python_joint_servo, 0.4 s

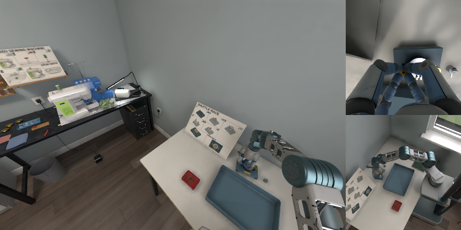R joints 34 -62 58 64 0 58 151, 642 144 816, 0 0 -100, -54 -84 0, 13, tips 0 -15 157, 15 0 157, 0 16 157, -16 0 157. Torso joints 580. Base. Camera 4 221 1564, 58 53 -62, 67 -74 0
arm.servo_j([0.587, -1.074, 1.015, 1.117, -0.004, 1.013, 2.632])
arm.gripper.move(0.013)
arm.move_thumb(0.000, -0.015, 0.157)
arm.move_index(0.015, 0.000, 0.157)
arm.move_middle(0.000, 0.016, 0.157)
arm.move_ring(-0.016, 0.000, 0.157)
torso.move(0.580)
base.move(0.000, 0.000, 0.000)

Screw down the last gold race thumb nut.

arm.servo_j([0.585, -1.073, 1.011, 1.122, -0.003, 1.010, 2.682])
arm.gripper.move(0.023)
arm.move_thumb(0.000, -0.021, 0.157)
arm.move_index(0.021, 0.000, 0.157)
arm.move_middle(0.000, 0.021, 0.157)
arm.move_ring(-0.022, 0.000, 0.158)
